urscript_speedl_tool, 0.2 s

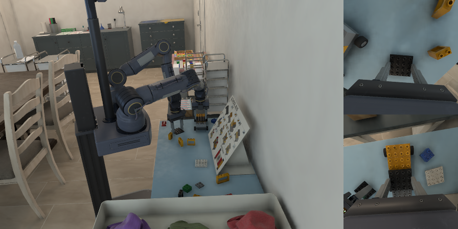R 138 809 1666, 0 100 7, 100 0 -8, 57. L -21 864 1619, 4 100 -6, -85 0 -52, 57. Base. Camera 883, -3 42 91, 100 7 0

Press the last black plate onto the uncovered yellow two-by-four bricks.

speedl(in_tool([-0.003, 0.002, 0.022, 0.00, 0.00, 0.00]), a=5) # right
rq_move(149) # right
speedl(in_tool([0.000, 0.002, -0.001, 0.00, 0.00, 0.00]), a=5) # left
rq_move(149) # left
set_base([0.000, 0.000, 0.00])
